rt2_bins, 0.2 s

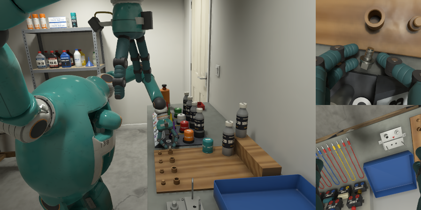R 387 -327 492, 0 0 -100, 0 100 0, 126, tips 0 -75 146, 12 74 147, -12 74 147. L 349 280 26, 27 -31 -91, -93 -34 -16, 25, tips 0 20 144, 12 -22 147, -12 -22 147. Base. Camera 534 -736 572, -22 93 -29, 98 22 -4

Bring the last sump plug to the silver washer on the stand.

0 128 128 128 128 128 128 0 128 128 128 128 128 128 128 128 128 128 128 131 134 126 129 194 128 129 128 128 128 128 128 128 128 128 128 128
